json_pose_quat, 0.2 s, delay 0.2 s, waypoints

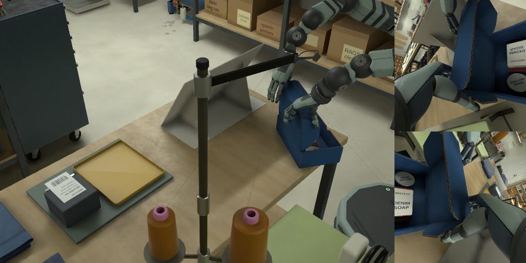R 632 -96 1001, -4 -9 -99, 75 66 -9, 78, tips 12 -5 104, 18 84 105, 3 87 105, -10 87 102. L 635 89 1004, -3 11 -99, -72 69 10, 79, tips 12 7 104, 17 -83 106, 3 -88 105, -11 -85 103. Base. Camera 1202 1065 1808, -17 -77 -61, -97 23 -1
{"right": {"position": [0.632, -0.096, 1.001], "rotation": [0.001, -0.412, -0.910, 0.051], "gripper": 0.078, "thumb": [0.012, -0.005, 0.104], "index": [0.018, 0.084, 0.105], "middle": [0.003, 0.087, 0.105], "ring": [-0.010, 0.087, 0.102]}, "left": {"position": [0.635, 0.089, 1.004], "rotation": [0.008, -0.390, 0.919, 0.059], "gripper": 0.079, "thumb": [0.012, 0.007, 0.104], "index": [0.017, -0.083, 0.106], "middle": [0.003, -0.088, 0.105], "ring": [-0.011, -0.085, 0.103]}, "base": [0.000, 0.000, 0.000]}

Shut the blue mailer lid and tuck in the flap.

{"right": {"position": [0.618, -0.088, 0.981], "rotation": [-0.046, -0.448, -0.892, 0.032], "gripper": 0.056, "thumb": [0.013, 0.012, 0.107], "index": [0.017, 0.075, 0.108], "middle": [0.003, 0.082, 0.106], "ring": [-0.010, 0.080, 0.102]}, "left": {"position": [0.623, 0.082, 0.984], "rotation": [0.055, -0.425, 0.903, 0.038], "gripper": 0.078, "thumb": [0.013, 0.008, 0.104], "index": [0.017, -0.084, 0.105], "middle": [0.003, -0.080, 0.105], "ring": [-0.011, -0.081, 0.102]}, "base": [0.000, 0.001, 0.000]}
